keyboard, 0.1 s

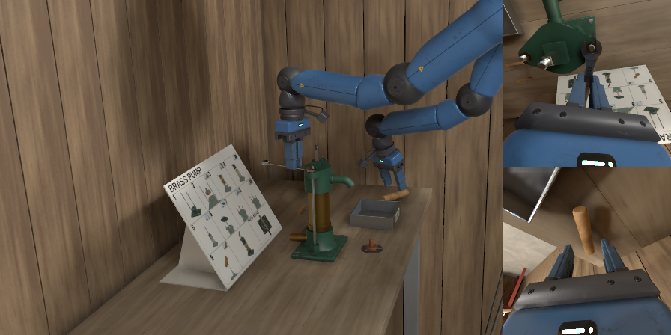R 432 649 1978, 29 94 19, -56 0 83, 52. L 85 460 1627, -2 100 -2, -64 -3 -77, 14. Base. Camera 1497, -2 27 96, 100 6 0

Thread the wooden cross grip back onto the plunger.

L> d1 w1 k1 e2 x14
